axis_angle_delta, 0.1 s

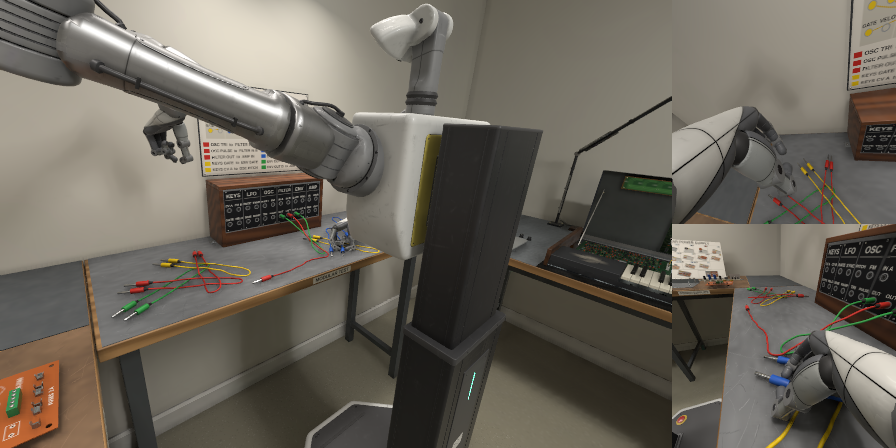R 394 -126 4, -43 32 -84, 58 82 2, 4, tips 17 36 122, 19 66 124, 6 46 80, -11 43 71. L 502 375 334, 13 -23 -96, -88 -47 0, 5, tips 17 -35 122, 19 -66 123, 7 -47 80, -11 -43 71. Base. Camera -349 582 451, 71 -63 -32, -65 -76 6

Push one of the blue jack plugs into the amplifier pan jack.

right position: -0.2 -0.4 0.0; rotation: -0.45 0.24 0.86 2.3; thumb: 0.0 0.1 0.0; index: 0.0 0.0 0.0; middle: 0.0 0.0 0.0; ring: 0.0 0.0 -0.1
left position: 0.0 0.0 0.0; gripper: 0.5; thumb: 0.0 -0.1 0.0; index: 0.0 0.1 0.0; middle: 0.0 0.0 0.0; ring: 0.0 0.0 0.0
base: 0.0 0.0 0.0
